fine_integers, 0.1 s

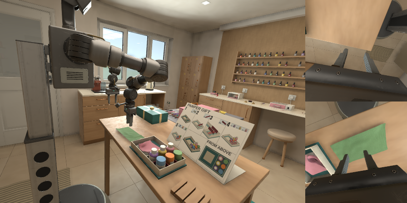R 374 -127 90, 0 -1 -100, 10 100 -1, 45. L 379 221 162, 0 0 -100, -100 2 0, 49. Base. Camera -50 -936 466, 59 78 -22, 80 -59 8
37416,-12650,8997,1536,31343,-82,4474,37914,22135,16194,-22004,22410,-56,4924,0,0,0

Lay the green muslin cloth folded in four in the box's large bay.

37958,-11915,9184,-380,31377,-79,4474,37898,22123,16189,-22005,22411,-51,4924,1,-1,1
